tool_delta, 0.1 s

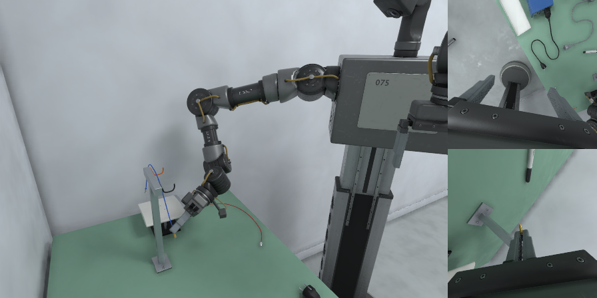R -152 548 687, -63 46 -63, 25 -64 -72, 4. L 405 232 483, 0 100 0, -95 0 30, 110. Base. Camera 696, 0 38 92, 100 0 0

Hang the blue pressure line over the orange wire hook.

R500500500501500499540 L500500500 B500500500
